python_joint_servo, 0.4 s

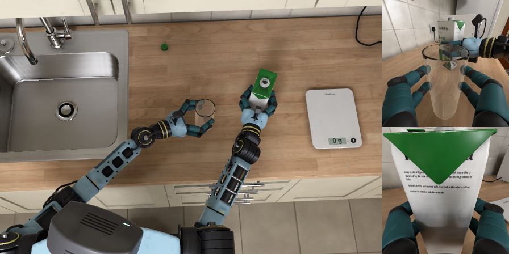R joints 3 -7 30 100 -154 22 -123, 582 -439 98, 94 -32 -16, -32 -95 0, 53, tips 19 -34 130, 19 36 131, -19 35 131, -19 -34 131. L joints 31 -10 -49 62 -102 22 -153, 520 -249 93, 38 -90 -19, -92 -39 1, 57, tips 19 37 131, 19 -37 131, -19 -37 131, -19 36 131. Torso joints 806. Camera 10 -178 1407, 34 -2 -94, -4 -100 0
right.servo_j([0.057, -0.124, 0.516, 1.748, -2.696, 0.383, -2.154])
right.gripper.move(0.053)
right.move_thumb(0.019, -0.034, 0.130)
right.move_index(0.019, 0.036, 0.131)
right.move_middle(-0.019, 0.035, 0.131)
right.move_ring(-0.019, -0.034, 0.131)
left.servo_j([0.533, -0.169, -0.851, 1.085, -1.785, 0.392, -2.666])
left.gripper.move(0.057)
left.move_thumb(0.019, 0.037, 0.131)
left.move_index(0.019, -0.037, 0.131)
left.move_middle(-0.019, -0.037, 0.131)
left.move_ring(-0.019, 0.036, 0.131)
torso.move(0.806)

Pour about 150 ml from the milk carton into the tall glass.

right.servo_j([0.081, -0.144, 0.536, 1.804, -2.736, 0.453, -2.138])
right.gripper.move(0.038)
right.move_thumb(0.019, -0.010, 0.124)
right.move_index(0.019, -0.001, 0.119)
right.move_middle(-0.019, -0.002, 0.119)
right.move_ring(-0.019, 0.001, 0.119)
left.servo_j([0.531, -0.167, -0.851, 1.088, -1.784, 0.392, -2.666])
left.gripper.move(0.042)
left.move_thumb(0.019, 0.032, 0.130)
left.move_index(0.019, -0.031, 0.131)
left.move_middle(-0.019, -0.030, 0.130)
left.move_ring(-0.019, 0.030, 0.131)
